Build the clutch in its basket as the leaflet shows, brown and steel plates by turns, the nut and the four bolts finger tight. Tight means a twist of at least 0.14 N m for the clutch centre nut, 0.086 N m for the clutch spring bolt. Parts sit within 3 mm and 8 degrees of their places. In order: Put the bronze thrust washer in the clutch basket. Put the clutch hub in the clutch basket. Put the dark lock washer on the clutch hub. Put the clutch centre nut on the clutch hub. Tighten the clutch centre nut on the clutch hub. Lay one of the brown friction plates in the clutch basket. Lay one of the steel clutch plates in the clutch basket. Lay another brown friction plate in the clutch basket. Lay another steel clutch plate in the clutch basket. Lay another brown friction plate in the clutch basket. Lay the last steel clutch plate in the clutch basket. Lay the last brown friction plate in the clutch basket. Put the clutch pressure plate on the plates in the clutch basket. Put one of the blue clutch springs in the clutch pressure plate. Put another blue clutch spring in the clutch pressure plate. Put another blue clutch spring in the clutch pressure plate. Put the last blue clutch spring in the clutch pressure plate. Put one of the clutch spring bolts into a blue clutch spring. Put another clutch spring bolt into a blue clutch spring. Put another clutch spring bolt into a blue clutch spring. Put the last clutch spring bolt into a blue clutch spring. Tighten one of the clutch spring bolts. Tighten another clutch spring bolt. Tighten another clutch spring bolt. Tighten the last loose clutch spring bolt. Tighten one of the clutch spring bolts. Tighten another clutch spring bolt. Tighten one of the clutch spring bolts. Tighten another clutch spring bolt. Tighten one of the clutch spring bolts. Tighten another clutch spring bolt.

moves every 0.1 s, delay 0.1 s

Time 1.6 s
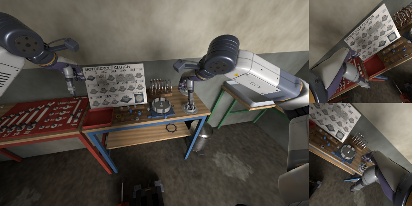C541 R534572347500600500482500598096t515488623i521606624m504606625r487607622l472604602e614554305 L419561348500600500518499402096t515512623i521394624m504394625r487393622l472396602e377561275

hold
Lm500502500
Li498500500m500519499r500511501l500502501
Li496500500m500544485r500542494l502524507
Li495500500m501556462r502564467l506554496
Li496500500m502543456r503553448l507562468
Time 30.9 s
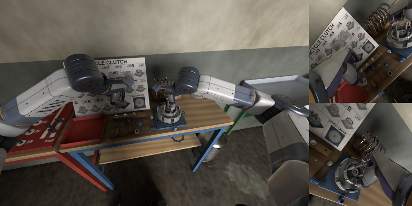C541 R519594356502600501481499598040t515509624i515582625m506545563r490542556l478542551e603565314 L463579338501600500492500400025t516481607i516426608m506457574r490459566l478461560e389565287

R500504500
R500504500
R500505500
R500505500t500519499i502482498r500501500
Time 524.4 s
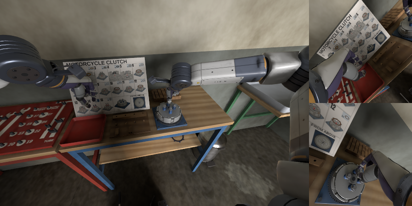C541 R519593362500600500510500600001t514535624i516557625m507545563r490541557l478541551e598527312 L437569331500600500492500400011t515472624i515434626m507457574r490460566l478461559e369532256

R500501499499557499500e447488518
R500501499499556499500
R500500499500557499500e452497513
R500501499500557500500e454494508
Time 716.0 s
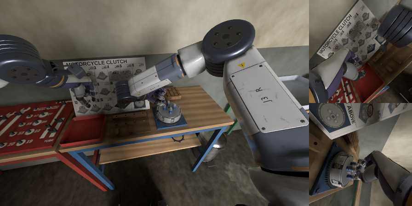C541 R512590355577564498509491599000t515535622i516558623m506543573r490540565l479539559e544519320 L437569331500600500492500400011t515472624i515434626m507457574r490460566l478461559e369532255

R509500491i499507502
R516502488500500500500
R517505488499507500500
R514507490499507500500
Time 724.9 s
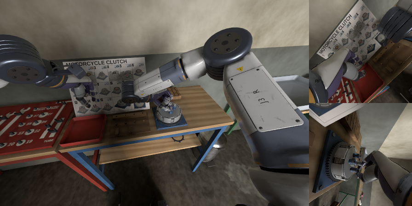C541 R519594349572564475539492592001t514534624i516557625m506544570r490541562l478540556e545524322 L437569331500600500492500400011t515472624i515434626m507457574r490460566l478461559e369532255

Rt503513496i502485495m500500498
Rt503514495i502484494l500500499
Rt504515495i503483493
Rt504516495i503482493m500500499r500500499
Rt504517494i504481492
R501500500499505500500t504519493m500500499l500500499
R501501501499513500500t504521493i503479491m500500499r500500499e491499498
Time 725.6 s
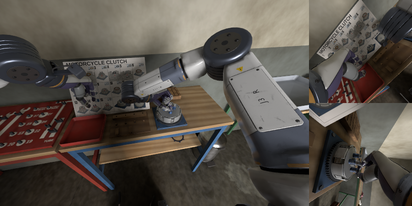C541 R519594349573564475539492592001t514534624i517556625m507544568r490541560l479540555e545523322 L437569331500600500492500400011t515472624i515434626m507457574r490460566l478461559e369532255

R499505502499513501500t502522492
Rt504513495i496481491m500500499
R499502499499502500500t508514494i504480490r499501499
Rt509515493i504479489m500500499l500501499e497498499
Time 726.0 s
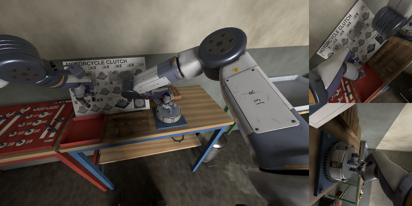C541 R520593350568564465552492585000t509543621i517552624m507544567r490541560l478540554e543523322 L437569331500600500492500400011t515472624i515434626m507457574r490460566l478461559e369532255

Rt509517493
Rt509518492i504478488m500500499r500500499
Rt509519491i504477487
hold
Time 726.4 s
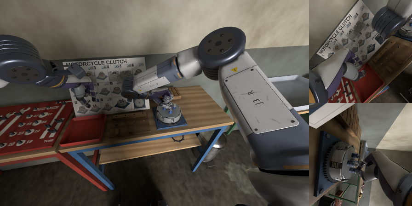C541 R520594350568564464552492585000t509543621i517552624m507544566r490542558l478541553e542523321 L437569331500600500492500400011t515472624i515434626m507457574r490460566l478461559e369532255

Rt510521490i504475486m500501499r500501499l501500499
R500500499500500500500t510522489i505474485
Rt510523488i505473485m500501498r500501499l500500499
R499500499t510525487i505473484r500500499
Rt511526486i506472484
R500500499500500500500t511527485i506472483r500500499
hold
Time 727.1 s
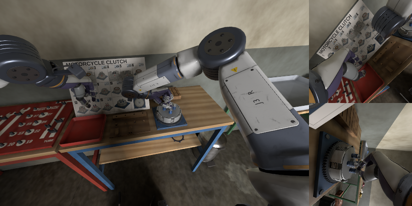C541 R520593350568564464553492585000t509542622i517551624m507545564r490543557l478541552e542523322 L437569331500600500492500400011t515472624i515434626m507457574r490460566l478461559e369532255

Rt512528484m500500499l500501499
hold
Rt511527485i505474484r500501499
Rt505514495i502487494
Rt500499500i500501500m500500501r500500501l500499501
Rt500497500i500502500r500499501
Rt501495500i500504500
Rt503489502i499509501m500499503r500499502l501499502
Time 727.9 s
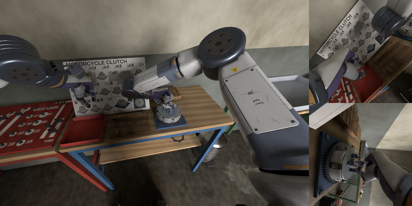C541 R520594350568564464553492585000t508541621i517554624m507545564r490543557l477541552e542523322 L437569331500600500492500400011t515472624i515434626m507457574r490460566l478461559e369532255

Rt506486503i498512501m500498504l501499504
R500500500t508485503i498511501m500497505r500498506l501499503
Rt509488503i499505501m500498505
Rt505496501r500500504l500500502
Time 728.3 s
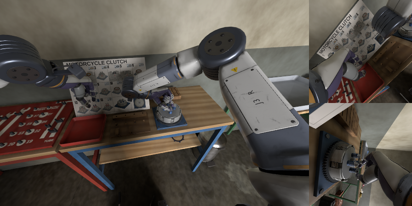C541 R520594350568564464553492585014t515525624i515566625m507542569r490540562l478540555e542523322 L437569331500600500492500400011t515472624i515434626m507457574r490460566l478461559e369532255

Rt500502500i500499500r500500503
Rt498505500m500500502
Rt498504500r500500502l500500502
Rm499500502
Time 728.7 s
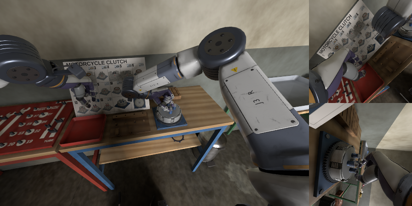C541 R520594350568564464553492585012t515527624i515565625m507542571r490540565l478540557e542523322 L437569331500600500492500400011t515472624i515434626m507457574r490460566l478461559e369532256

Rm499501502r500500501
Rl501500501
Rm500501501
Rm500501501
Rl500499501
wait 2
R499498498
R499497497
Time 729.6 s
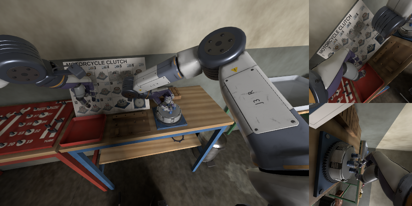C541 R520593350568564464553492585011t515528625i515565625m506543574r490540566l478539560e542523322 L437569331500600500492500400011t515472624i515434626m507457574r490460566l478461559e369532255

R499495498
R499494499500496500500
R499496498500482501500e506484494
R499499496500468501500
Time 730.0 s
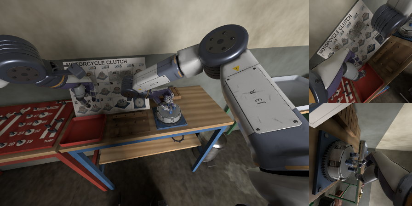C541 R520592349568564465551492586011t515528625i515565625m506543574r490540566l478539560e542522321 L437569331500600500492500400011t515472624i515434626m507457574r490460566l478461559e369532255

R499499494500462500500
R499500494500461500500
R500500494500461500500
R502500495500461500500e541494496
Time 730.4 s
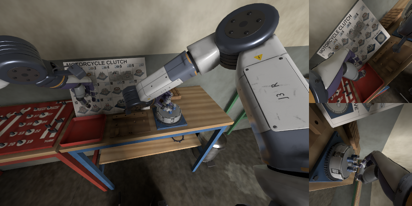C541 R519591349577564503502492600011t515528625i515565625m506543574r490540566l478539560e549513318 L437569331500600500492500400011t515472624i515434626m507457574r490460566l478461559e369532256

R503500495500461501500e549497495
R504501495500461501500e552497491
R504500496500461501500e557497486
R503501496500465500500e565514490
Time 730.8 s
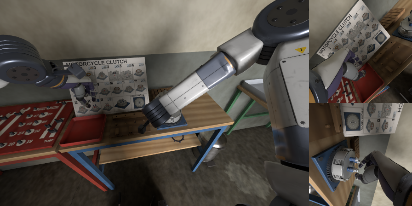C541 R520591348559564548442492581011t515528625i515565625m506543574r490540566l478539560e573509313 L437569331500600500492500400011t515472624i515434626m507457574r490460566l478461559e369532255

R502503497500478500500e548521496
R502507500e522519503
R500507502e507514505
R499507501e504512506
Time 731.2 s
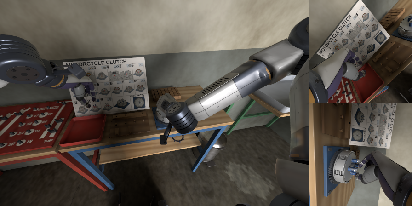C541 R519592348544564562423492563011t515528625i515565625m506543574r490540566l478539560e585515313 L437569331500600500492500400011t515472624i515434626m507457574r490460566l478461559e369532255

hold
hold
hold
hold
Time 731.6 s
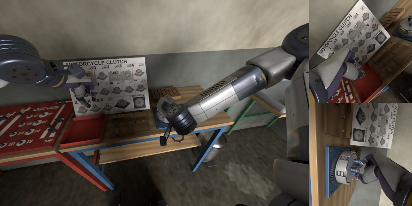C541 R520594348545564562423492563011t515528625i515565625m506543574r490540566l478539560e586519314 L437569331500600500492500400011t515472624i515434626m507457574r490460566l478461559e369532255

hold
hold
Rt500502500
Rt500506500i500496500
hold
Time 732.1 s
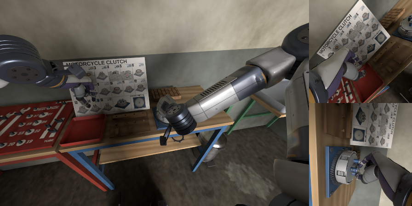C541 R520594348545564562423492563009t515530625i515565625m506543574r490540566l478539560e586519314 L437569331500600500492500400011t515472624i515434626m507457574r490460566l478461559e369532255

Rt500505500i500495500
Rt500500499i500495500
R500500501i500495500
Ri500495500
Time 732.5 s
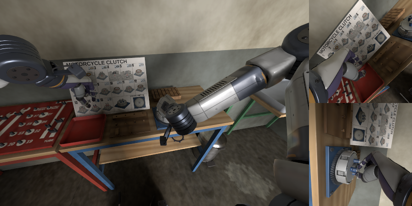C541 R520594348545564562423492563005t515531624i516559626m506543574r490540566l478539560e586519314 L437569331500600500492500400011t515472624i515434626m507457574r490460566l478461559e369532256

Rt501509498i501494498
R500501500500501500500t501511498m500500498r500500498l501500498
R500501501500508500500i501495498m500500497r500500497
R499501502500516500500i501494498l501500497
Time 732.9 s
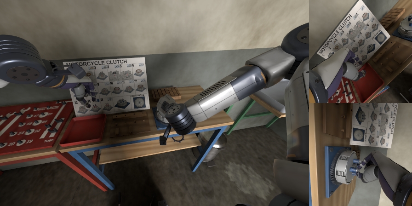C541 R520594348547564560426492567001t514535624i516558625m506544573r490540564l479539558e584519315 L437569331500600500492500400011t515472624i515434626m507457574r490460566l478461559e369532256

R497501502500520500500t502508498i501491497m500500497r500500497
R497501502500519500500t503509498i502490497m500500497l500501498
R499501501500512500500t504511497i502490496r500501498
Rt504514496i502489496m500500498l500501499
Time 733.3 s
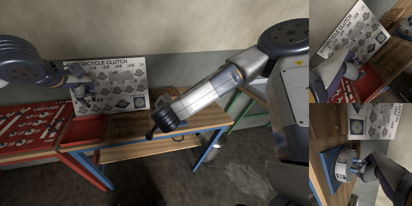C541 R520594348560564547444492583001t513534624i516557625m506544569r490540562l479540556e573519319 L437569331500600500492500400011t515472624i515434626m507457574r490460566l478461559e369532255

Rt505515496i502488496
R500501500t505516495i502487495
Rt505516495i502485495
Rt505518494i502484494r500500499l500500499
Rt505519493i502483493m500500499
Rt506520493i503482493
Rt506521492i503482492r499501499
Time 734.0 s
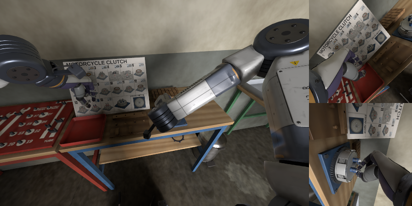C541 R520594348561564547445492583000t513535624i516556625m506544568r490541560l479540554e573519319 L437569331500600500492500400011t515472624i515434626m507457574r490460566l478461559e369532256

R500501501500505500500t507523491i504481492m500500499
R500501502500513500500t507524491i504480491
R499501501500514500500t507525490i503479490m500500499r500500499l500500499
R498504500t504526489i499477489
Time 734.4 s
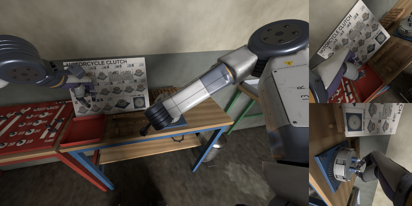C541 R520594349566564539456491589000t514535624i517556625m506544567r490542560l478540554e568520321 L437569331500600500492500400011t515472624i515434626m507457574r490460566l478461559e369532256

Rt507527488m500500499l500501499
Rt508528488r500501499
Rt509529487i504476488
Rt509529487i505474487m500501499l501500499
Rt509531486i505473487r500500499
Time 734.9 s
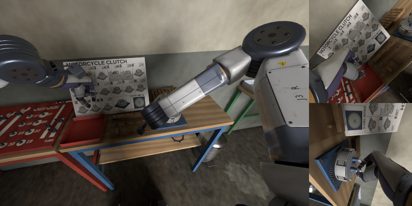C541 R520594348567564538457491590000t513535624i516556625m506544566r490542558l478541553e568520321 L437569331500600500492500400011t515472624i515434626m507457574r490460566l478461559e369532255

Rt510532485i506473486m500500499
Rt510533484i506472486m500500499
Rt507526489i504478490
Rt502509497i501492497
Rt500499500i500501500m500500501
Rt500497500i499503500
Rt501495500i500505500
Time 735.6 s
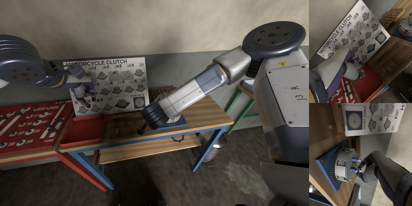C541 R519594348567564538457492590002t512533624i516557625m506545565r490542558l479541552e567520321 L437569331500600500492500400011t515472624i515434626m507457574r490460566l478461559e369532255

Rt502493500i499508500m500499503r500500503l500499503
Rt503494500i499509500m500499505r500500504l500499504
Rt502498500i499505500m500501504r500499503l500499503
Rm500501504r500500502l500500502
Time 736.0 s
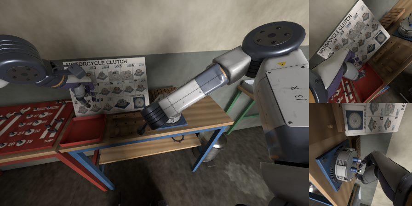C541 R520594348567564537457492590012t514527624i515565625m506544569r490542561l478540555e567520321 L437569331500600500492500400011t515472624i515434626m507457574r490460566l478461559e369532256

Rm500500502r500500502l500500502
Rt500501500i500500501m500500502r500500502
Rm500500502r500500502l500500502
Rr500500502
hold
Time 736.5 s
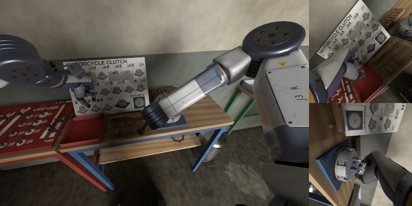C541 R520594348567564538457492590012t515528624i515567626m507544573r490542564l478540558e567520321 L437569331500600500492500400011t515472624i515434626m507457574r490460566l478461559e369532255

Ri500499500m500499501r500499501l501500501
Rr500499501
hold
Ri500499499r500499501l500499501
R500498500t500501500i500498499
R500495500i500498499
R500493500
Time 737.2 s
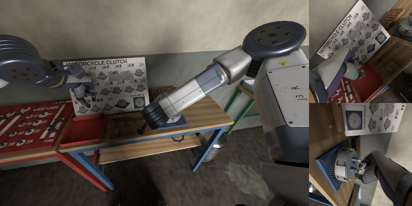C541 R520594348567564538457492590010t515529624i515565625m507543574r490540566l478539560e568520320 L437569331500600500492500400011t515472624i515434626m507457574r490460566l478461559e369532255

R500492500
R500492500
R500494500i500500501
R500496500
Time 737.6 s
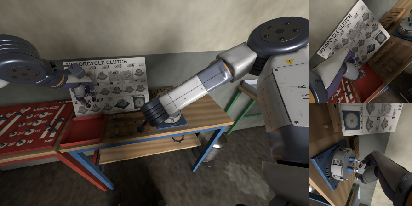C541 R520590348567564538457492590010t515529624i515564625m507543574r490540566l478539560e569518319 L437569331500600500492500400011t515472624i515434626m507457574r490460566l478461559e369532255

R500497500
R501498502500504500500
R503499506500510500500
R506501511499517500500
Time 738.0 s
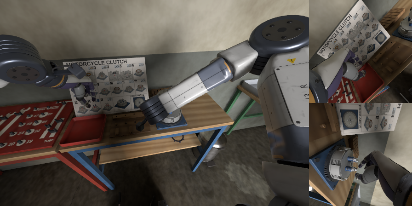C541 R520589349568564535461492592010t515529624i515564626m507543574r490540566l478539560e569518319 L437569331500600500492500400011t515472624i515434626m507457574r490460566l478461559e369532256

R509502517499525500500e481503504
R510504518500528500500e476500503
R509504516500525499500e478500502
R506506511500517499500e483500501
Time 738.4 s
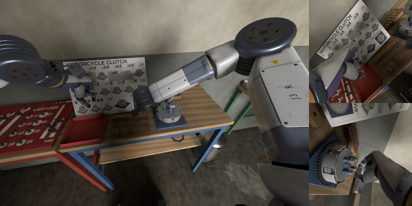C541 R524591354576565509495492600010t515529624i515564626m507543574r490540566l478539560e562519320 L437569331500600500492500400011t515472624i515434626m507457574r490460566l478461559e369532255

R503508506500509500500e488499500
R502508502e492499500
R501506500
R500504500
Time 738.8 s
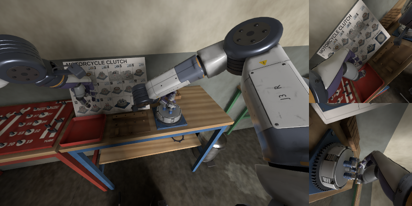C541 R525594356577564499507493599010t515529624i515564626m507543574r490540566l478539560e556519321 L437569331500600500492500400011t515472624i515434626m507457574r490460566l478461559e369532256

hold
hold
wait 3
R500501500501500500500t501505500i501493500
hold
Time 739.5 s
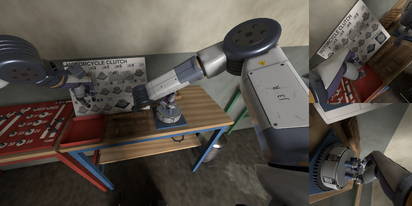C541 R525594356576564500507492599009t514529624i515563626m507543574r490540566l478539560e556519321 L437569331500600500492500400011t515472624i515434626m507457574r490460566l478461559e369532256

R500500499t501505500i501493500
Rt501502500i500496499
Rt502512496i502485494m500500499r500500498l501500498
Rt501507498i501490497m500500498
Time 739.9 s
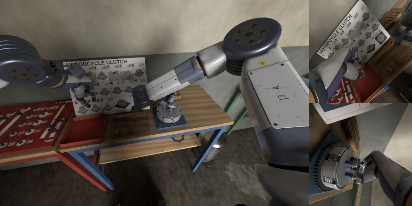C541 R525594356577564500506492599003t514533624i516558626m507543574r490540566l479539560e556519321 L437569331500600500492500400011t515472624i515434626m507457574r490460566l478461559e369532255

R500501500t502508498i502490497m500500497r500500498
R500501500500502499500t502508498i502490497r500501498l500501498
R500501501500509499500t502509498i502488496m500500498
R500501502500516500500t502510497i502487496r500501498
